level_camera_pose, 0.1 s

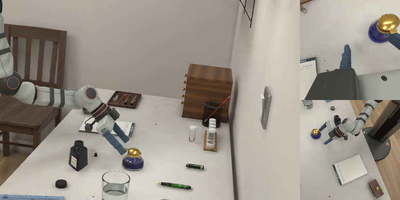R -27 663 1581, 71 71 -4, -5 -1 -100, 96. Camera 718, 3 30 95, 100 -9 0
R493666645571571496495499400096

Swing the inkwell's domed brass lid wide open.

R494662645571571496495500400096
